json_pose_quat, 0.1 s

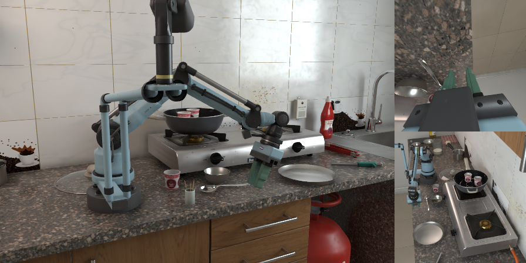R 414 -134 855, -39 0 -92, 0 -100 0, 28. Camera -222 -1024 1245, 43 88 -21, 90 -44 0
{"arm": {"position": [0.414, -0.134, 0.855], "rotation": [0.001, -0.980, 0.001, 0.200], "gripper": 0.028}}

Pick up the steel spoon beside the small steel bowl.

{"arm": {"position": [0.403, -0.113, 0.858]}}
